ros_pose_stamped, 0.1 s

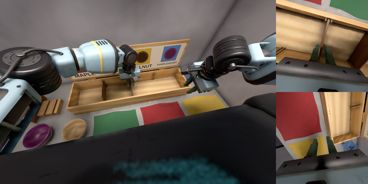R 358 -303 200, 20 0 -98, 98 0 20, 30. L 521 -44 95, 0 0 -100, 0 100 0, 20. Base. Head -12 55. Camera 145 -15 552, 56 -11 -82, -20 -98 0
right_pose: {position: {x: 0.3578, y: -0.3030, z: 0.2002}, orientation: {x: 0.704, y: 0.703, z: 0.071, w: 0.072}}
right_gripper: {position: 0.0297}
left_pose: {position: {x: 0.5212, y: -0.0440, z: 0.0954}, orientation: {x: 0.000, y: -1.000, z: 0.001, w: 0.002}}
left_gripper: {position: 0.0203}
base: {forward: 0.0000, left: 0.0000, turn_left: 0.000}
head: {pan: -0.201, tilt: 0.967}

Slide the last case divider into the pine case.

right_pose: {position: {x: 0.3581, y: -0.3026, z: 0.2007}, orientation: {x: 0.704, y: 0.703, z: 0.071, w: 0.072}}
left_pose: {position: {x: 0.5188, y: -0.0257, z: 0.1274}, orientation: {x: 0.000, y: -1.000, z: 0.001, w: 0.002}}
base: {forward: 0.0001, left: 0.0000, turn_left: 0.000}
